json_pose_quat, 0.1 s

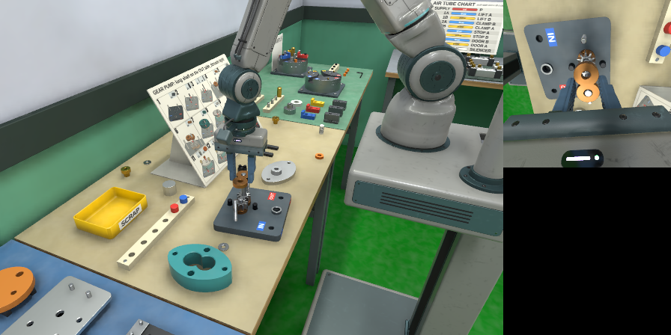R 410 219 109, 0 0 -100, 99 15 0, 34. Base. Camera 113 831 550, 35 -78 -52, -91 -40 0
{"arm": {"position": [0.410, 0.219, 0.109], "rotation": [0.001, 0.651, 0.759, 0.000], "gripper": 0.034}, "base": [0.000, 0.000, 0.000]}

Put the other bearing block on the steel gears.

{"arm": {"position": [0.410, 0.220, 0.104], "gripper": 0.025}}
